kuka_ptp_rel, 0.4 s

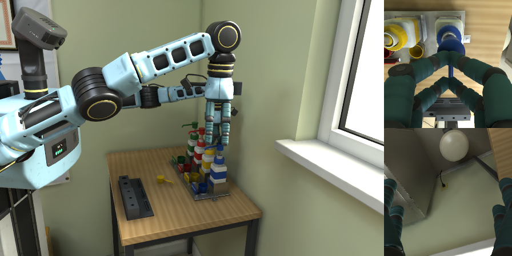R joints 123 -6 -130 16 -41 111 109, 571 -117 421, 0 0 -100, 0 100 0, 112, tips 19 -66 131, 19 66 131, -19 66 131, -19 -66 131. L joints 88 41 -72 64 -100 104 -45, 583 313 237, 3 1 -100, 40 -92 0, 0, tips 18 5 129, 19 -4 129, -19 -4 131, -19 5 130. Torso joints 693. Base. Camera 553 -788 642, -6 95 -31, 100 7 4

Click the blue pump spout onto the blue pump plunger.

R: PTP_REL {A1 1.84, A2 1.69, A3 0.36, A4 4.15, A5 0.38, A6 -1.17, A7 1.47}
L: PTP_REL {A1 2.40, A2 4.93, A3 2.36, A4 10.40, A5 2.69, A6 5.65, A7 18.65}
L: SET_thumb({thumb_x -0.1, thumb_y 25.0, thumb_z 18.8})
L: SET_index({index_x 0.0, index_y -25.5, index_z 31.0})
L: SET_middle({middle_x 0.0, middle_y -24.7, middle_z 32.1})
L: SET_ring({ring_x 0.0, ring_y 24.8, ring_z 32.1})
